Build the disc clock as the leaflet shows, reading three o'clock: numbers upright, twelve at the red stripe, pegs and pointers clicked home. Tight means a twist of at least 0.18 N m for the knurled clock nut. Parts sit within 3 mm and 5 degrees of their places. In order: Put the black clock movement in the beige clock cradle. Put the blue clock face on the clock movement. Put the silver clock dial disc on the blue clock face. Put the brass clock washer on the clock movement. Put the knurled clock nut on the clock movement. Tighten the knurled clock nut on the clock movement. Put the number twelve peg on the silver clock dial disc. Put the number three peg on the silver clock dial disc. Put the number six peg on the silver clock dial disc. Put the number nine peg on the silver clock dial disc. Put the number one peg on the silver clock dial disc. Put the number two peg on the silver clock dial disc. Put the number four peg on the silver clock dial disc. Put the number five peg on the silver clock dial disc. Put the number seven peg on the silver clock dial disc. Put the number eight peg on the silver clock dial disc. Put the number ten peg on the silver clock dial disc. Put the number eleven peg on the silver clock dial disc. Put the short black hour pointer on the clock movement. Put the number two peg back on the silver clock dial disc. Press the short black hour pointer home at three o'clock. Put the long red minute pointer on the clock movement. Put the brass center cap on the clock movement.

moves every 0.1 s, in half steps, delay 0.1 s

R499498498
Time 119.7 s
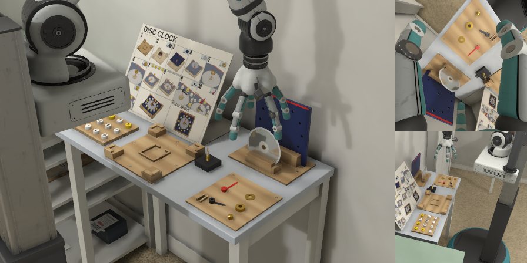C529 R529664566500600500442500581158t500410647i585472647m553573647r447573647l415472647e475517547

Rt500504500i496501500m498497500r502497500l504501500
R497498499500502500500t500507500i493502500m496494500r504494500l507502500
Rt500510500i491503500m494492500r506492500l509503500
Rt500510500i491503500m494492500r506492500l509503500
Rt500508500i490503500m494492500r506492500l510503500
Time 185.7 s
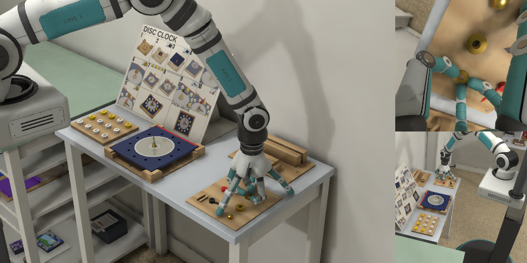C529 R529723565500600500458500591021t500481632i610464632m511515632r489515632l393465634e470577556

hold
Rl499499499
hold
hold
hold
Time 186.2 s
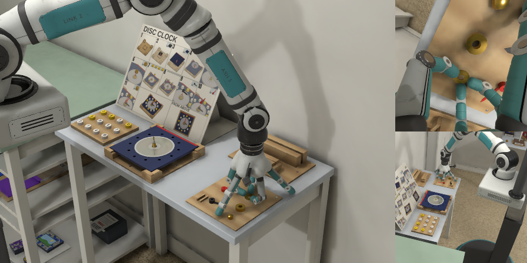C529 R529723565500600500458500591021t500481632i611464631m511515632r489515632l391464633e470577556

R498480501
R498456501
R493424505
R483408512
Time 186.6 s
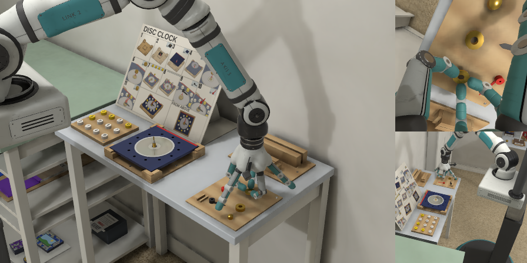C529 R528714566500600500458500591021t500481632i611464631m511515632r489515632l392464633e467570556

R460422531
R436448552
R422474566
R417490570
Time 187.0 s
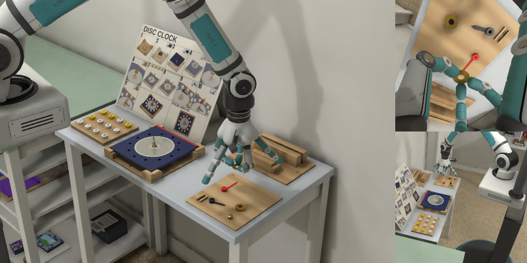C529 R516702576500600500458500591021t500481632i611464631m511515632r489515632l392464633e458556562

R413500571
R415500571
R414498569
R414498569
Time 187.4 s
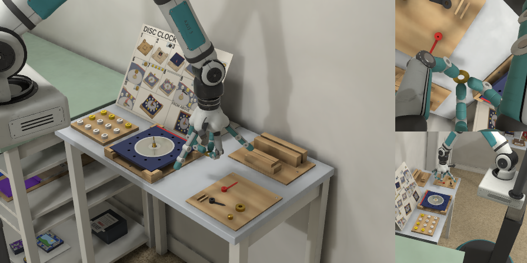C529 R500702590500600500458501591021t500481632i611464631m511515632r489515632l392464633e453552569

R415498571
R417498570
R417500570
R416500568
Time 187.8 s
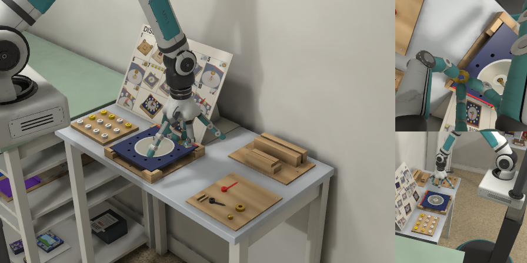C529 R479702607500600499458501591021t500481632i611464631m511515632r489515632l392464633e442548582

R416498568
R421500564
R444514545
R468526524
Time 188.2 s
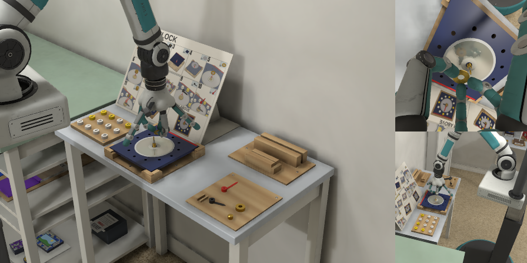C529 R463703621501600499458501591021t500481632i611464631m511515632r489515632l392464633e434547592

R488520508
hold
hold
hold
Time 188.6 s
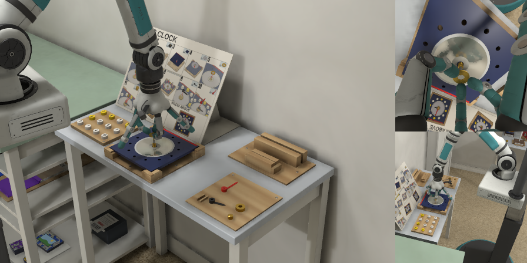C529 R461706622500600500458500591021t500481632i611464631m511515632r489515632l392464633e434549594

hold
hold
R501498496
hold
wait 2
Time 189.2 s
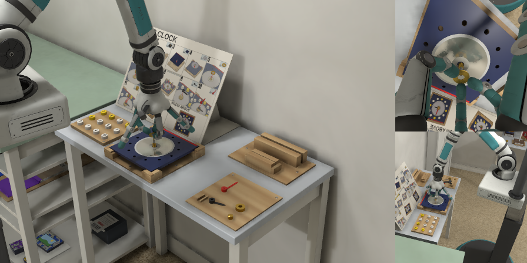C529 R461706622500600500458500591021t500481632i611464631m511515632r489515632l392464633e434549594

R499502498
R499506498
R499508498
R499510498
R499518498
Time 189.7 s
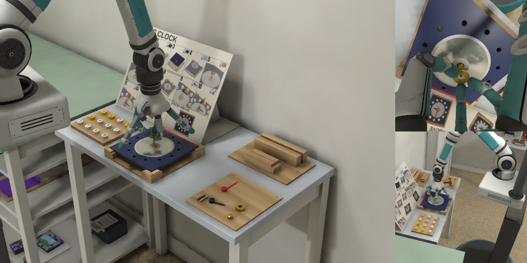C529 R461708622500600500458500591021t500481632i611464631m511515632r489515632l392464633e435551595

R499528498
R499532498
R499530498
R501516497
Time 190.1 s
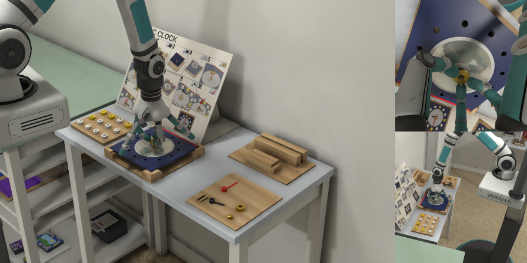C529 R461714622500600500458500591021t500481632i611464631m511515632r489515632l392464633e438556597

R499504496
hold
hold
Rt500504497m498496498r502498498
